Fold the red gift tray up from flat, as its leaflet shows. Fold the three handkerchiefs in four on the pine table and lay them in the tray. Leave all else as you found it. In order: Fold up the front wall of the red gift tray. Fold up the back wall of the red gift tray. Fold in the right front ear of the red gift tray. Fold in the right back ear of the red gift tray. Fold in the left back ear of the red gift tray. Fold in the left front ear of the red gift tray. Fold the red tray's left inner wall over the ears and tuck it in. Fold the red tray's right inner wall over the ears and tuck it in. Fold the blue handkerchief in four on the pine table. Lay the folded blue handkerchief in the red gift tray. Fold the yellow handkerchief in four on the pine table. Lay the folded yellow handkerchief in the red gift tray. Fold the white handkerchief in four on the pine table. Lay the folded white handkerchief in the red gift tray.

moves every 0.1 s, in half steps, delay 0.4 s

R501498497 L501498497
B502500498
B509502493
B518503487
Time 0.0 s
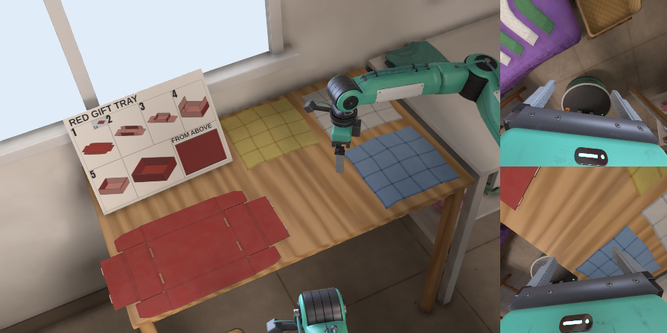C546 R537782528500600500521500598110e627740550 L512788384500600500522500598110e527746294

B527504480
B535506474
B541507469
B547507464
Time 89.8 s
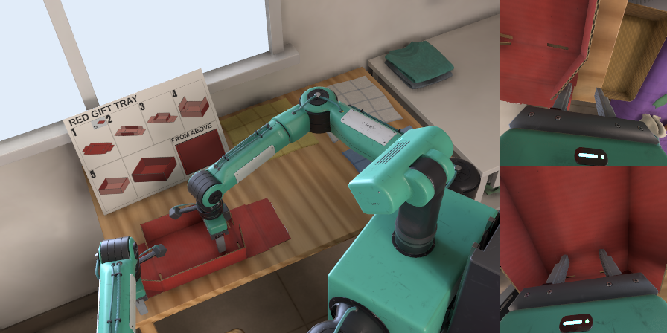C546 R449815487500600500462500593060e523751541 L403812440500600500538500408056e419760348

L536498528e496502527
L538498526e497502528
L539500523
R503514501 L538498521500500500477
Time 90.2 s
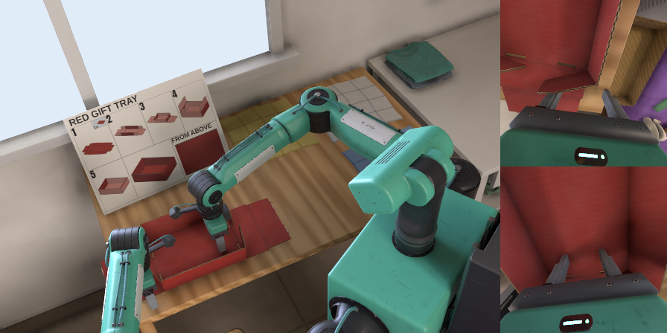C546 R449815487500600500462500593060e523751541 L408813447500600500538500408085e418759354

L538500519
R503516501 L535500516500500500460
L529500512500500500475
L524498509500500500478
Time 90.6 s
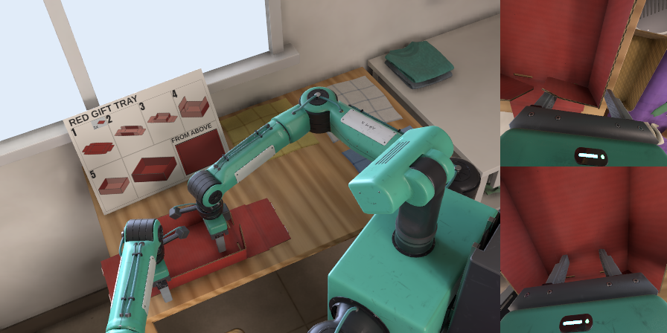C546 R449815487500600500462500593060e523751541 L416812452500600500538500408086e417760359

L518498505
L515498501500500500490
L512500498
L509500501
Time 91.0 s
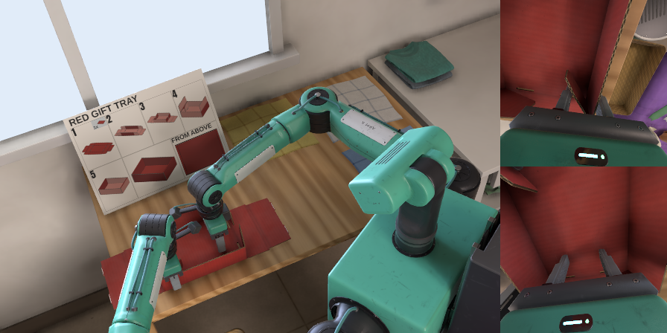C546 R449815487500600500462500593060e523751541 L423812455500600500538500408030e417760363

hold
hold
hold
L498498501500500500509
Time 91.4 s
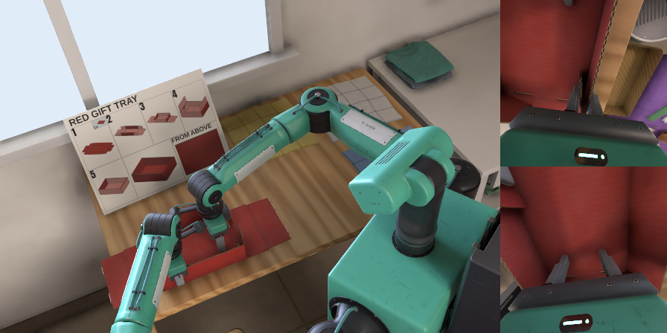C546 R448815487500600500462500593060e523751541 L426812455500600500538500408014e417761363

L494496502500500500526
L490496501
L488496502500502500524
L480492498
L473486494500500500521
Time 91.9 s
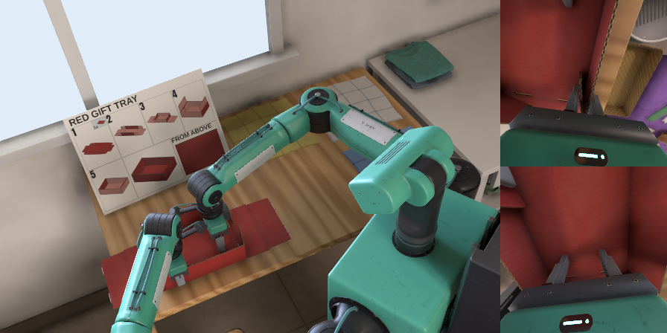C546 R448815487500600500462500593060e523751541 L426812455500600500538500408024e417761363

L465472490
L460458488500500500491
L470440491500496500500e499468496
L479430494500490500487
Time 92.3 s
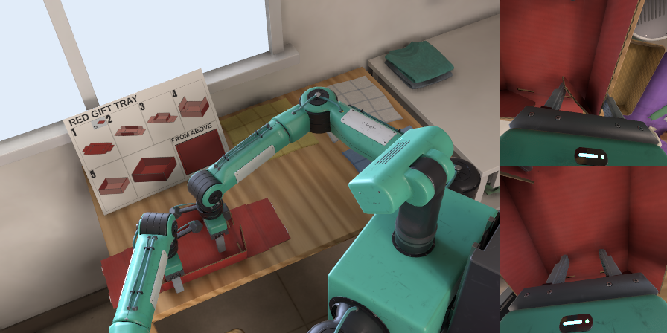C546 R448815487500600500462500593060e523751541 L423811455500600500538500407065e417760363

L476440497499482498500
L468458500499478496494
R504514499 L468478500500472494500
L472488498500468494494
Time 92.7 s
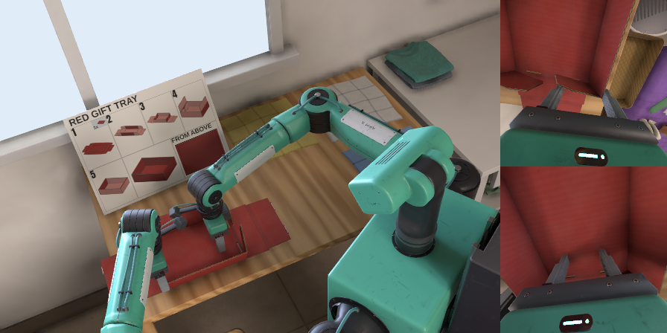C546 R448815487500600500462500593060e523751541 L415803453500600500539500408074e417756361

L472494498499468492500
L468494500499466492493
L464496499500466494500
L464498499500466494493
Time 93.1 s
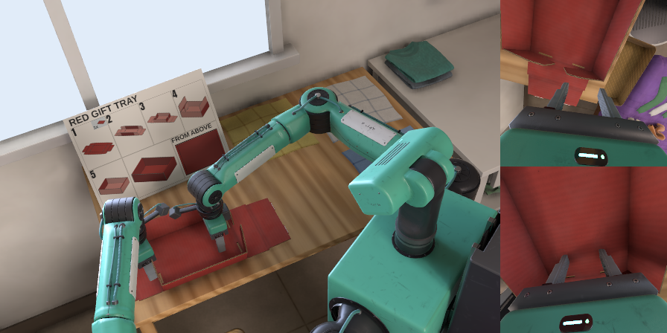C546 R448815487500600500462500593060e523751541 L409793452503600500554499416058e417752361

L464500499501468491500
L464502499501468491494e499500509
L465504501500466494500e499500511
L465506503500466494494e499502515
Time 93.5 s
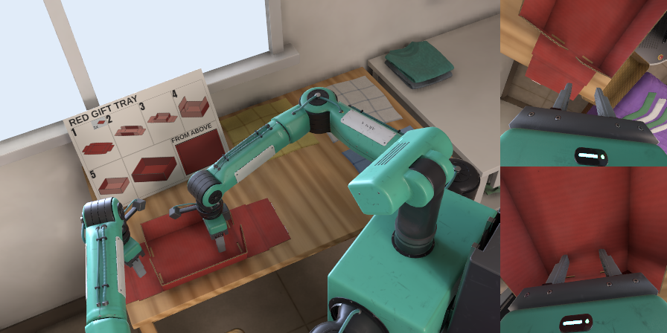C546 R448815487500600500462500593060e523751541 L401792452509600502573495432045e417753362

R504516499 L467510502499468490500e498506520
L469512502496468489495
L471516501496470487500
L471516501495470485495
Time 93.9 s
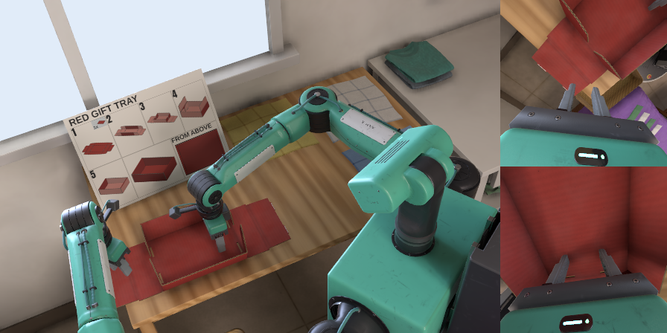C546 R448815487500600500462500593060e523751541 L393792452515599506588490453032e417753363

L473518502495470485500
L473520502495470485495
L473522502493470485500
L474522504493470485497
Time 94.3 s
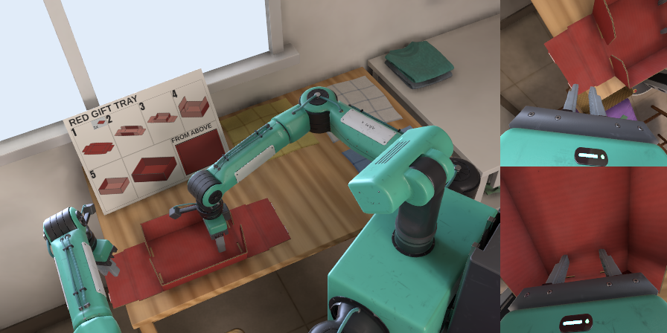C546 R448815487500600500462500593060e523751541 L385795452522597508595480475021e416754366

L477522505496470487500
L478522503496470487500
L480522504495470485500
L483524506495470485493
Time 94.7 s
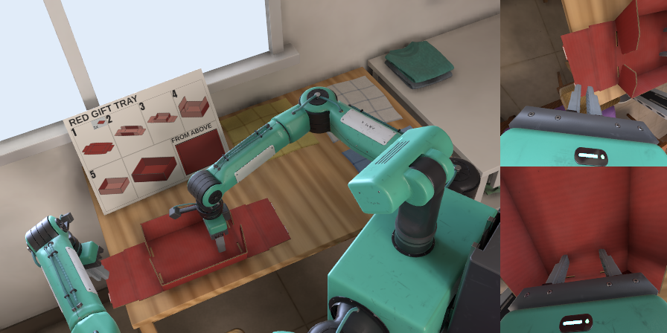C546 R448815487500600500462500593060e523751541 L379800452532594510595468499011e416757372

L485536505496476489500
L484548503497486490500
L493552504500494494500e507518535
L504550505501498497500
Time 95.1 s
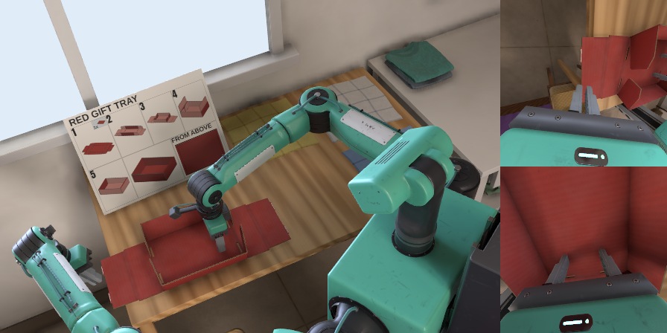C546 R448815487500600500462500593060e523751541 L373805453540590515588457521007e417760379

L506538500502500499500
L506526500
L504514501500500500500
hold
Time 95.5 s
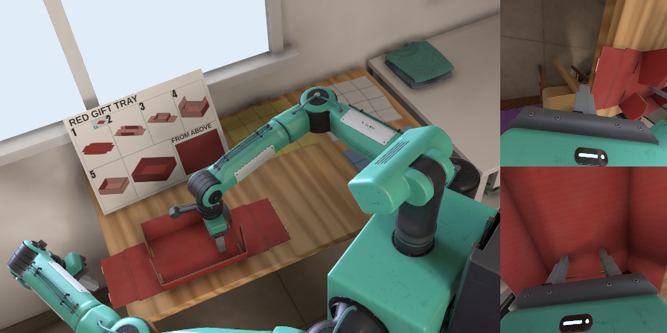C546 R448815487500600500462500593060e523751541 L370815454546587519581451533000e418764386

hold
hold
hold
hold
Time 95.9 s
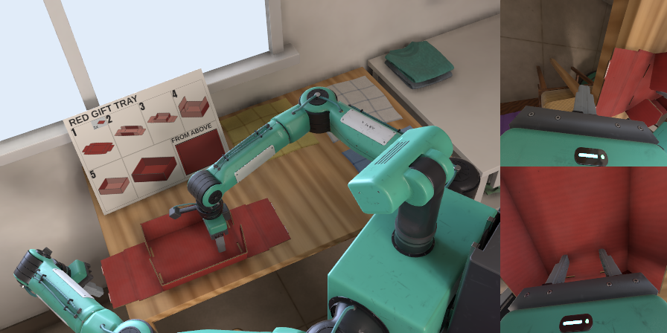C546 R448815487500600500462500593060e523751541 L371822455546587519580450532000e418767386

L504498499
hold
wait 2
L508498504
L514498506
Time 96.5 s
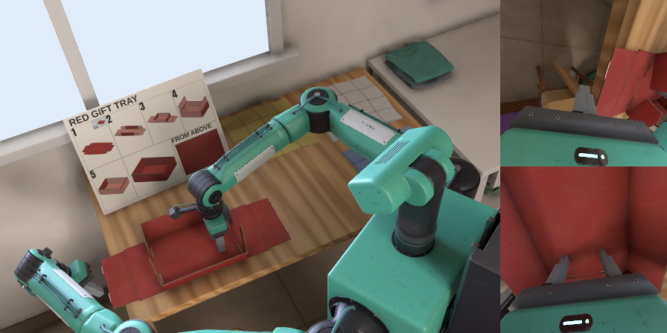C546 R448815487500600500462500593060e523751541 L371821454546587519580450532000e418767386

L522496510499498498500
L526492510
L521480508
L514466506
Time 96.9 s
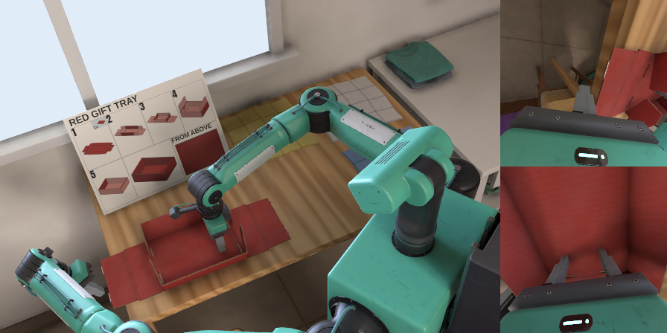C546 R448815487500600500462500593060e523751541 L372821455546587519580450532000e418767385

L512456505
L514454506
L515456508
L518456509e498478501
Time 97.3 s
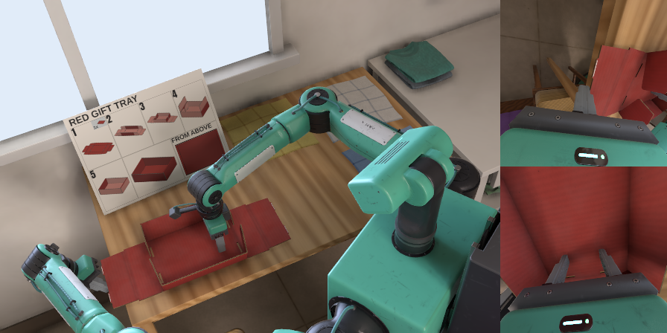C546 R448815487500600500462500593060e523751541 L376818457546586519580450533000e418767382

L520456510500500500500
L523458512499500503500
L525462511
L527464512499500503500
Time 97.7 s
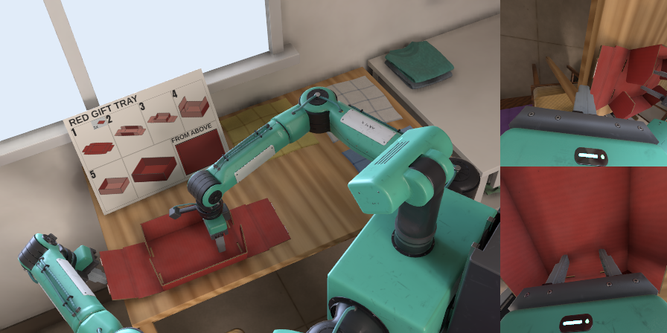C546 R448815487500600500462500593060e523751542 L378809457546587519580450533000e417764380

L530466514497500505500
L530466514498500507500
L532470515497500509500
L534472514497500509500
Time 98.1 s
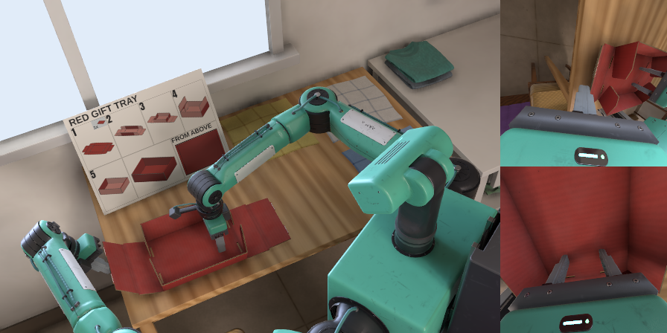C546 R448815487500600500462500593060e523751541 L382800459545587518581451534000e417759378

L534474514497500509500
L534478514497500509500
L537480516496500508500
L539484517495500510500e501484504
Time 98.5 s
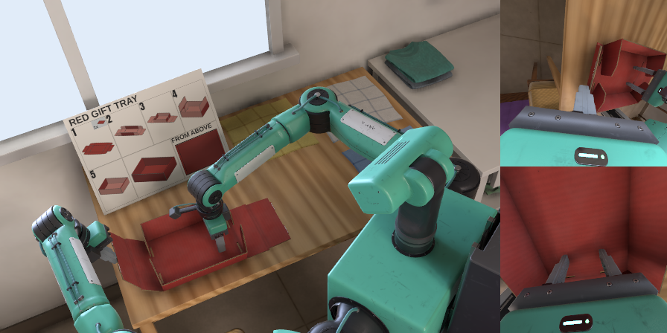C546 R448815487500600500462500593060e523751541 L389794462539591516584458535000e416756375

L539486517495500510500e501482504
L538488515497500509500
L534492514497500509500
L527494512496500508500
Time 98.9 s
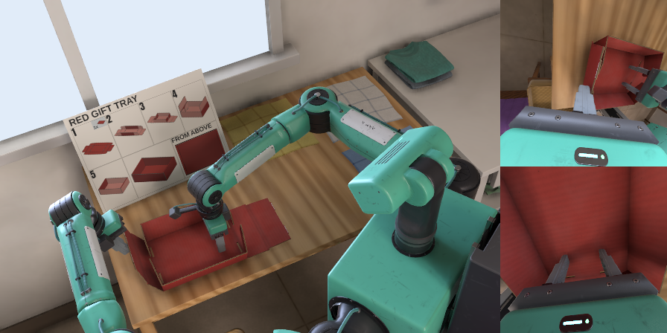C546 R448815487500600500462500593060e523751541 L396789465533594513586465536000e416754374

L522496510497500505500
L517498507
L509498503
L503498501500500500500
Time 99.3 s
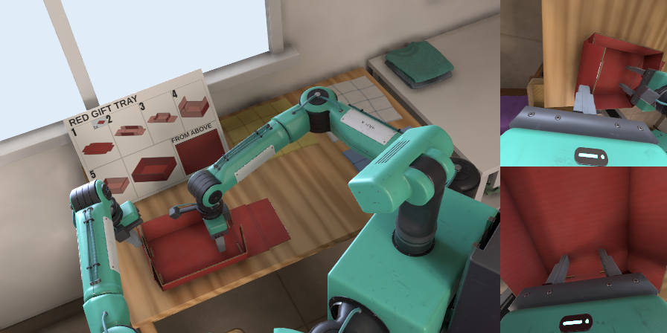C546 R448815487500600500462500593060e523751541 L404788468525596510589473537000e416751375

hold
hold
L505500503499502503510
L508502504496502508515
